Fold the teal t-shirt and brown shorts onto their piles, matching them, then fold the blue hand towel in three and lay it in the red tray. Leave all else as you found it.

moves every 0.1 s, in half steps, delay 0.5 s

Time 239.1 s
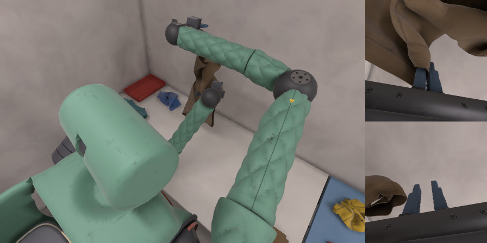C547 R526599498564521574513402516022e580591369 L547666469532542585515409539004e460743395

R501490482
R502482460
R509472436499500501500
R516468415494500503500e546488464
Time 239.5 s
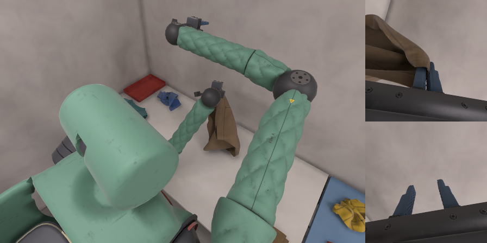C547 R526599499564521574514402516045e580591369 L547666469532542585515409539004e460743395

R532474403496500504500e560490452
R544486403497500506500e567502448
R554496410499502507500e573516445
R559502416499502507500e570522445
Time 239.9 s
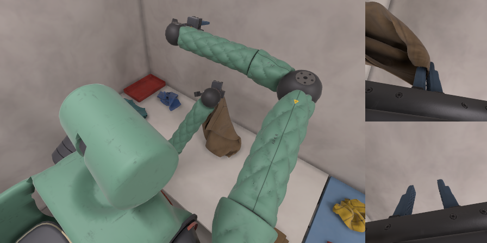C547 R526597493564521574514402516045e582590368 L547666469532542585515409539004e460743395

R564506417499502507500e571522438
R564508420499502507500e568522435
R565508418497502506500
R565510418497502506500
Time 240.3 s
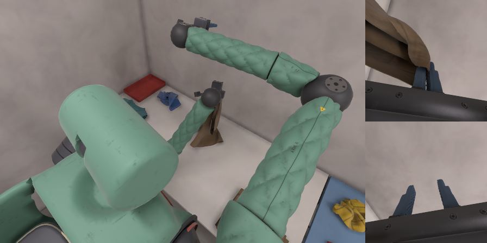C547 R533593474563525574517403519045e595587357 L547666469532542585516409539004e460744395

R567510420499502507500
R569512420499504507500e564532420
R568518421499504510500e559536418
R565522424500506514500e555544420
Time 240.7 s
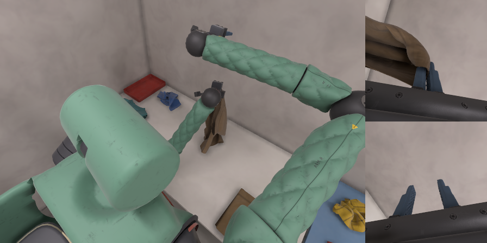C547 R547594456562529573522404519045e610589343 L547666469532542585515409539004e460744395

R562530427502508518500e551550421
R560540430502508521500e545554421
R554550435502508518500
R551560438502508518500
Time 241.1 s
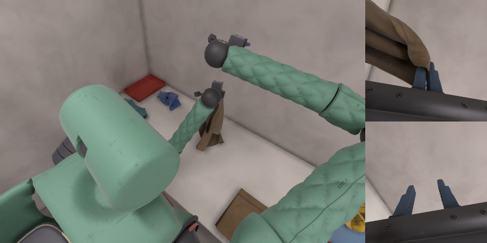C547 R562598439562533571527406520045e624594326 L547666469532542585516409539004e460744395

R549564441502508518500
R547568443502508518500
R544572446502508518500e524564423
R542574451502508518500e520554422
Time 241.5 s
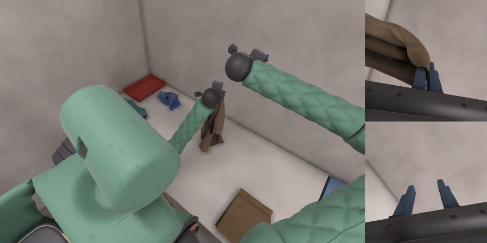C547 R576606423560541569541411517045e635603308 L547666469532542585516409539004e460744395

R533566460500506514500e513548435
R522548471502504510500
R512524484500504506500
hold
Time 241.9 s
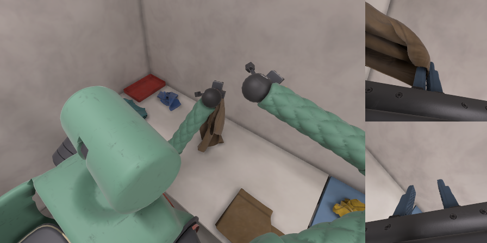C547 R588621410558548566554417512045e643617291 L547666469532542585516409539004e460744395

R496498501500500500500
hold
R496496499
hold
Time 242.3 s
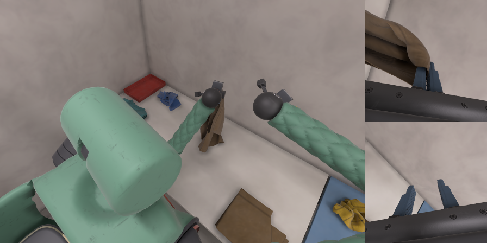C547 R595634402556553564563423509045e646626276 L547666469532542585516409539004e460744395

hold
hold
hold
hold
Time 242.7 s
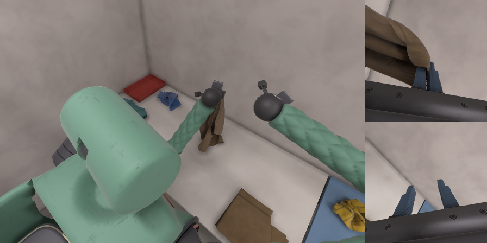C547 R596635402556553564563423509045e646627275 L547666469532542585516409539004e460744395

hold
hold
hold
hold
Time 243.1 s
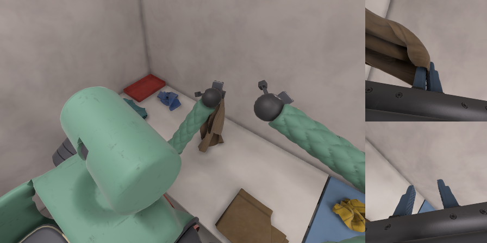C547 R596635402556553564563423509045e646627275 L547666469532542585516409539004e460744395

hold
hold
hold
hold
hold
